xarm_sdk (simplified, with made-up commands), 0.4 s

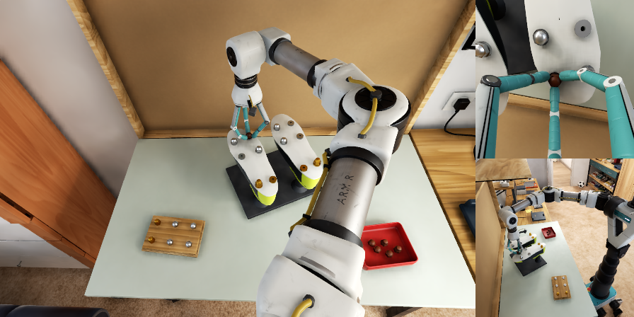R 648 -318 184, 0 0 -100, 52 86 0, 17, tips 0 -15 199, 13 7 199, -13 7 199. Camera 39 -208 852, 61 -6 -79, -19 -98 -7
arm.set_servo_cartesian([648.0, -317.5, 183.7, 179.8, -0.1, 148.9])
arm.set_gripper_position(81)
arm.move_thumb(0.0, -15.3, 199.1)
arm.move_index(13.0, 6.9, 199.5)
arm.move_middle(-12.6, 6.9, 199.4)

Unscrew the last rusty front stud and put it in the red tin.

arm.set_servo_cartesian([647.6, -317.4, 183.1, 179.7, -0.1, 159.3])
arm.set_gripper_position(0)
arm.move_thumb(0.0, -9.8, 197.4)
arm.move_index(3.8, 2.6, 196.5)
arm.move_middle(-3.6, 2.0, 195.9)
